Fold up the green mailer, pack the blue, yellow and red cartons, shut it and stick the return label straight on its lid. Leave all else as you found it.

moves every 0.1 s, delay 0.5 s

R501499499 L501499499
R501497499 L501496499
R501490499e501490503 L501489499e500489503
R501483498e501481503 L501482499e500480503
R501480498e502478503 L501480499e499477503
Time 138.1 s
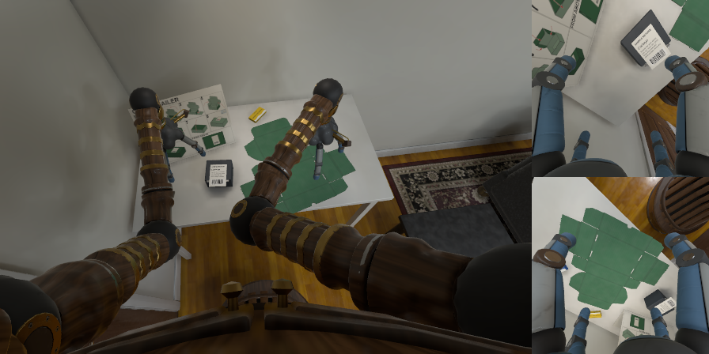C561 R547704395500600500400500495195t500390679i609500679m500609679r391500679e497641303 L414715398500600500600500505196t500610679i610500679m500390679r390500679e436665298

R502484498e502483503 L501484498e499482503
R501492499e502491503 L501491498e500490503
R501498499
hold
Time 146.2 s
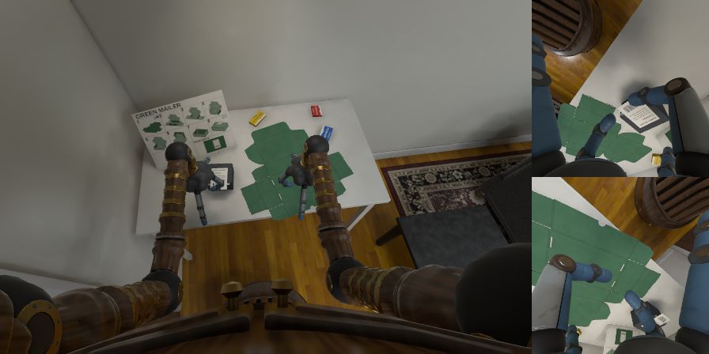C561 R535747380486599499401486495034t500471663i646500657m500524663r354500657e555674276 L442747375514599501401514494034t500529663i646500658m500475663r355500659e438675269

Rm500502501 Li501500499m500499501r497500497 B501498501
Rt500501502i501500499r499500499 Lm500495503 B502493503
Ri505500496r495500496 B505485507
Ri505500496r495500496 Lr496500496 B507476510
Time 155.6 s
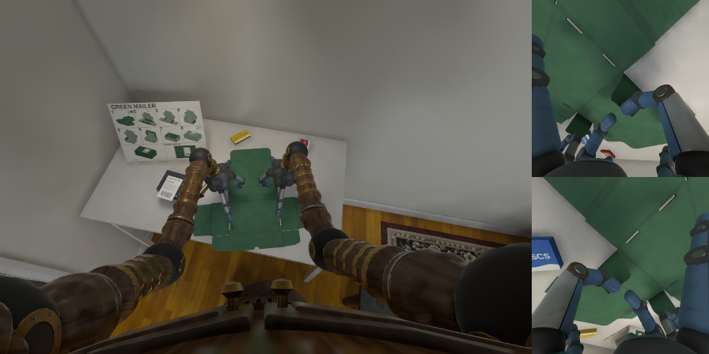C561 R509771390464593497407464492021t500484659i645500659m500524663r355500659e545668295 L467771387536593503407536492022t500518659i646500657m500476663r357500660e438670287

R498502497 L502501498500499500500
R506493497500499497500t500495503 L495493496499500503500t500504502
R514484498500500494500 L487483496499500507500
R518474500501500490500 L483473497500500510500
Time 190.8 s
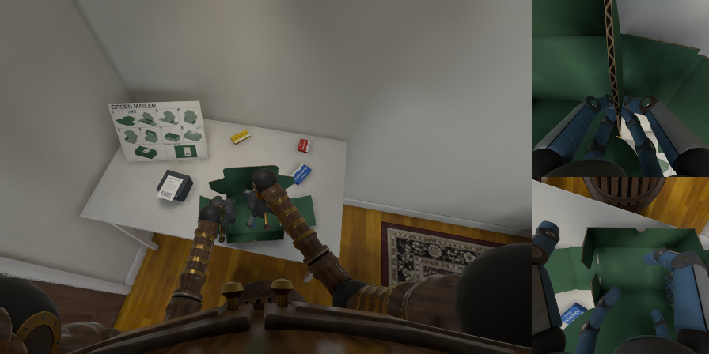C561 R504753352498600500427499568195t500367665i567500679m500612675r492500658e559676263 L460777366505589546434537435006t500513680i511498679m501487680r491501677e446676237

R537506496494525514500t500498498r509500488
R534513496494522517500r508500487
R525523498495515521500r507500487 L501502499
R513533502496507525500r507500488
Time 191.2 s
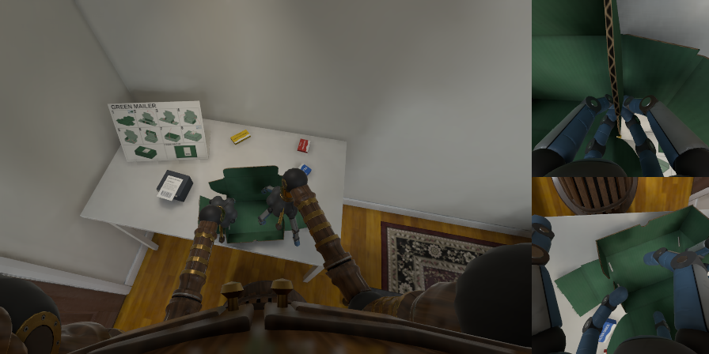C561 R520755350481598495460496592195t500358661i567500679m500619674r505500645e568677255 L460776366505589546434537435006t500513680i511498679m500487680r491501677e446676237

R503535509498502524500r506500490
R493529520499500519500r506500492
R485522524500500514500r506500492
R477516519500500509500r505500493
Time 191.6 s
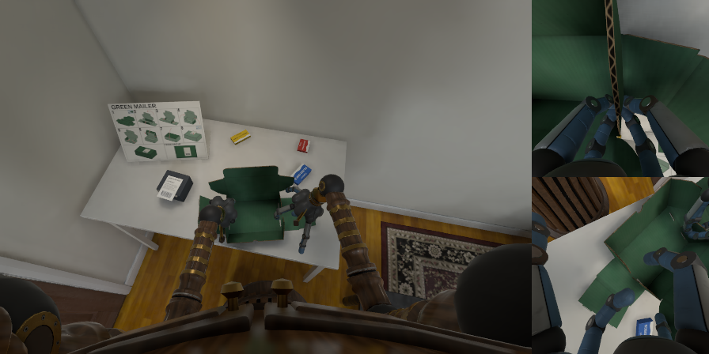C561 R533760349455589497492500600195t500356659i567500679m500622673r515500629e573676250 L460777366505589546434537435006t500513680i511498679m500487680r491501677e446676238

R474512510500500506500
R472509502500500504500
R476507498500500503500
R486504498
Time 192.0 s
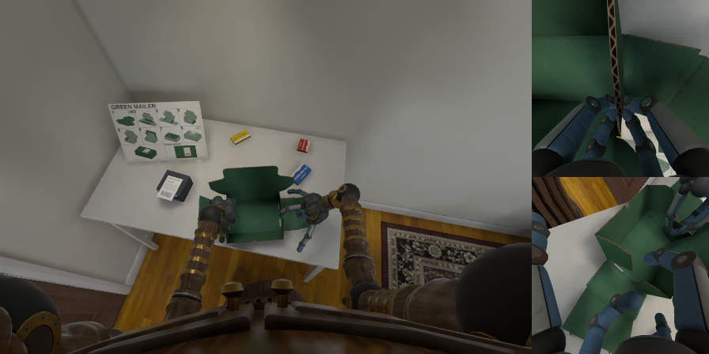C561 R530773357429571496494500600195t500356659i567500679m500622673r523500618e563676268 L460777366505589546434537435006t500513680i511498679m500487680r491501677e446676237

hold
hold
Rt500503503m500497502
Rt500521515m500487505
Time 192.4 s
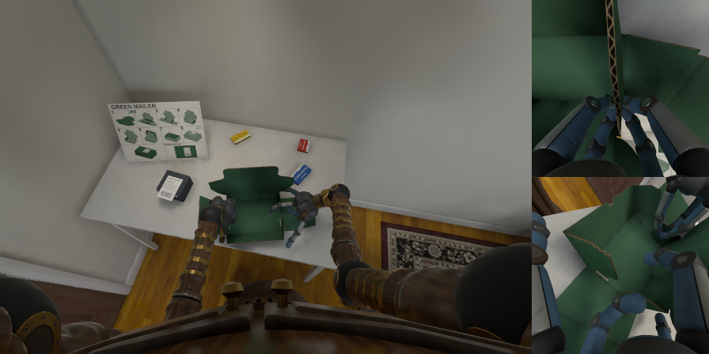C561 R519777359424564495494500600195t500356659i567500679m500622673r526500614e559675276 L460777366505589546434537435006t500513680i511498679m500487680r491501677e446676237

Rt500531518m500483507
Rt500530516m500484506
Rt500531513m500487504
Rt500532509m500491502
Rt500533507m500491501
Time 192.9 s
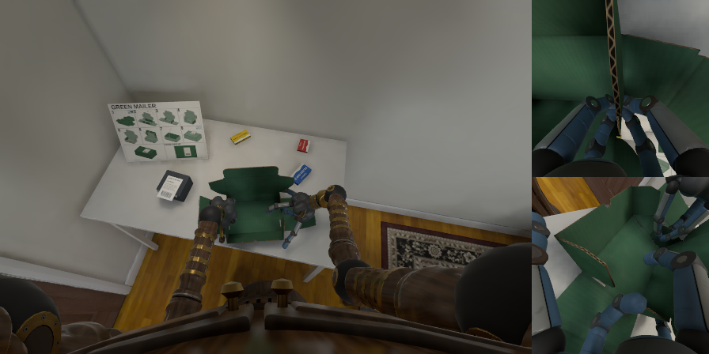C561 R518778359424564495494500600195t500358660i567500679m500621673r526500614e558675276 L460777366505589546434537435006t500513680i511498679m500487680r491501677e446676237

Rt500533505m500490502
R499500500500501500500t500533501m500488502
Rt500533499m500485503
Rt500533497
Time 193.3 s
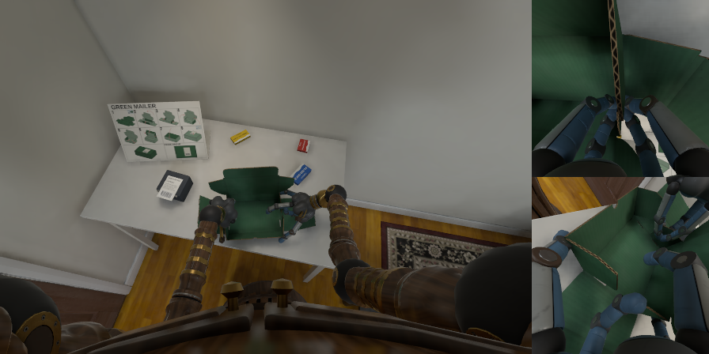C561 R518778359424564495493500600190t500394680i567500679m500603680r526500614e558675277 L460777366505589546434537435006t500513680i511498679m500487680r491501677e446676237

R499499500t500533495m500484503
Lt500508499i508500501m500491501r490500501
Lt500513499i510500501m500490501
Rt500520495 Lt500511499m501490501r490500501
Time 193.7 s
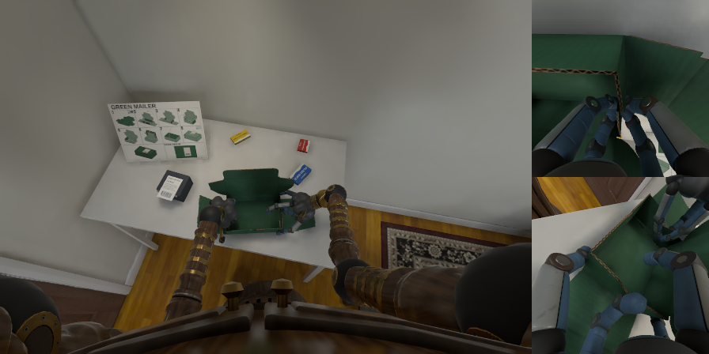C561 R518778359424564495493500600155t500426686i567500679m500601680r526500614e558675277 L460777366505589546434537435006t500513680i512498679m501487680r491501677e446676237

Rt500523494 Li510501500m500490500r490500500
Rt500528493 Li510501500m500490500r490500500
Rt500532492 Li510502500m500493499r490499500
Rt500532491 Li510501499r490499499
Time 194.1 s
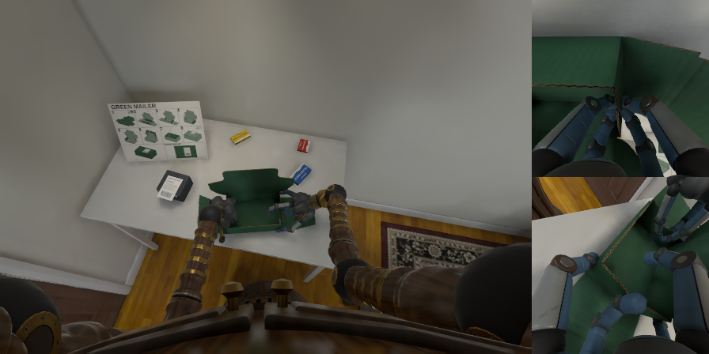C561 R518778359424565494492500600153t500437685i567500679m501609677r526500614e558675277 L460777366505589545434537435012t500516680i514497679m500484680r487501677e446676237

Rt500532491 Li510501499r489499500
Li511501500m500500499r487500501
Li512501500r485500502
Li512502500r484500502
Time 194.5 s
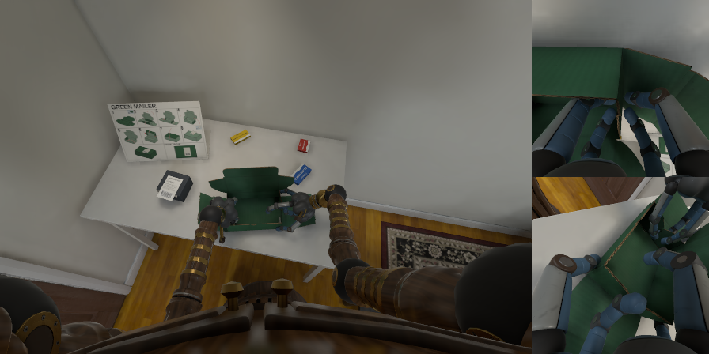C561 R518778359424564495494500600153t500440683i567500679m500613675r526500614e558675276 L460777366505589545434537435033t500525679i526498679m500472680r476501677e446676237

Li512502499r484500501
Li512502500r484500501
L500497498i508501501r487500500
L500481496498501498500i501500502r492500500
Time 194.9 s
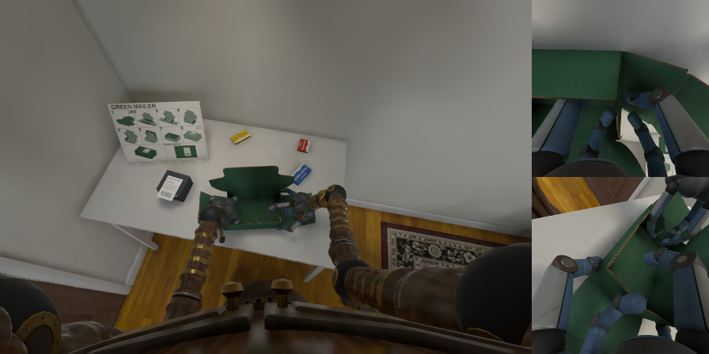C561 R518778359424565495493500600153t500444683i567500679m501617673r526500614e558675276 L460777366505589545434537435035t500525679i537499679m500470679r462500677e446676237

R500500500 L500464494496501497500i493499503
L498456494494501496500i490498502
L494455494493499494500i489499500
R500500499 L485453496489491490500i495500498
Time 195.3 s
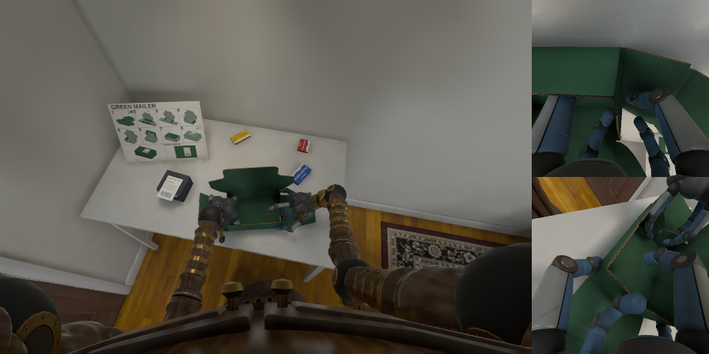C561 R518778359424565494492500600153t500444683i567500679m502617673r526500614e558675277 L460777366505589545434537435035t500525679i549501678m500471679r443500679e446676237

L474454496484483486500i500500498
L464465497482480484500i502500499
L457480496481479483500
L452495494480478483500
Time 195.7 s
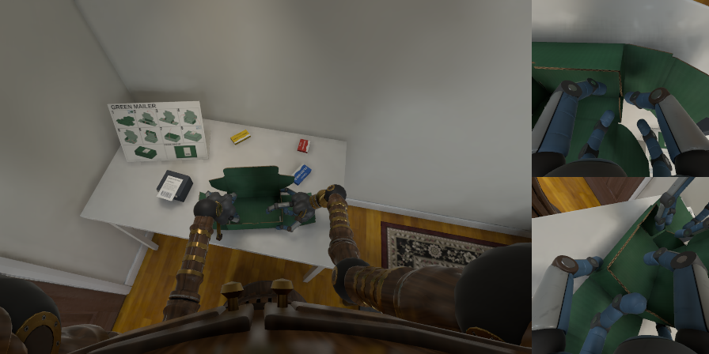C561 R518778359424564495493500600153t500445683i567500679m500618673r526500614e558675277 L459762364510592539435536433035t500525679i544500681m500471679r438500679e446676234

L449505493480477483500
L448509493481478483500
L452508493482480484500
L471504495489487490500
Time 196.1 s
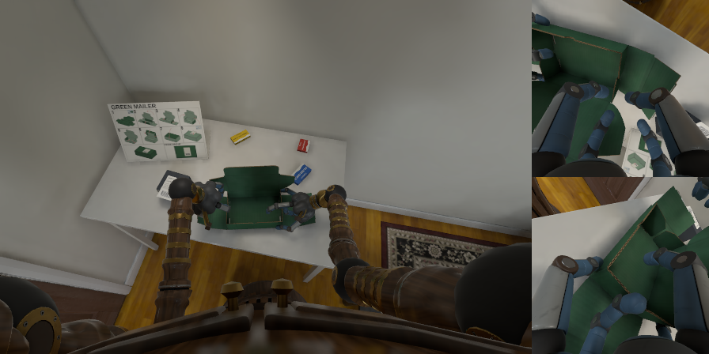C561 R518778359424564495494500600153t500445683i567500679m500618673r526500614e558675277 L450746362520595525457531415035t500525679i541500679m501471679r438500679e445676241

L490501498
L500499498499500501500
hold
hold
